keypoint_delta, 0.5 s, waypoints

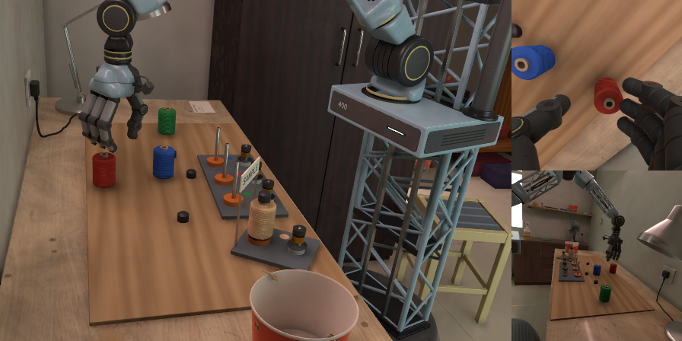R -277 483 1199, 0 100 0, -57 0 -82, 66, tips 0 -48 176, 30 42 178, 0 41 178, -30 42 178. Camera 623, 4 41 91, 99 -11 0

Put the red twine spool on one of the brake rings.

R470516494498500497503500504t500503500i500501500m500501501r500501500
